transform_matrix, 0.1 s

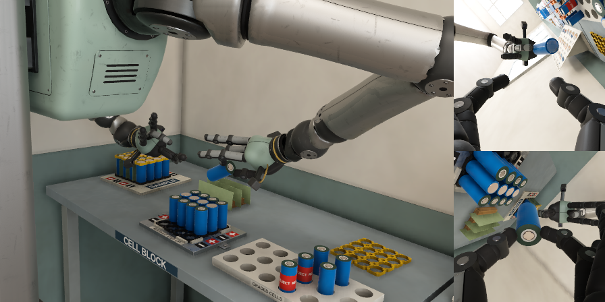R 423 -40 208, 5 89 -46, -67 37 64, 25, tips 0 -23 144, 23 80 145, 0 20 145, -23 84 143. L 420 151 212, -10 -99 3, 69 -9 -72, 46, tips 0 33 144, 23 -103 129, 0 -31 146, -23 -102 129. Base. Camera -371 -715 511, 73 64 -25, 67 -74 5
right matrix: -0.738 -0.673 0.047 0.423 -0.277 0.365 0.889 -0.040 -0.615 0.643 -0.456 0.208; gripper: 0.025; thumb: 0.000 -0.023 0.144; index: 0.023 0.080 0.145; middle: 0.000 0.020 0.145; ring: -0.023 0.084 0.143
left matrix: -0.714 0.693 -0.099 0.420 0.053 -0.087 -0.995 0.151 -0.698 -0.715 0.026 0.212; gripper: 0.046; thumb: 0.000 0.033 0.144; index: 0.023 -0.103 0.129; middle: 0.000 -0.031 0.146; ring: -0.023 -0.102 0.129
base: 0.000 0.000 0.000

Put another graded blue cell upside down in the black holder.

right matrix: -0.730 -0.681 0.061 0.419 -0.163 0.260 0.952 -0.018 -0.664 0.684 -0.301 0.211; gripper: 0.010; thumb: 0.000 0.001 0.133; middle: 0.000 -0.015 0.128; ring: -0.023 0.089 0.140
left matrix: -0.713 0.694 -0.097 0.419 0.050 -0.087 -0.995 0.143 -0.699 -0.714 0.027 0.212
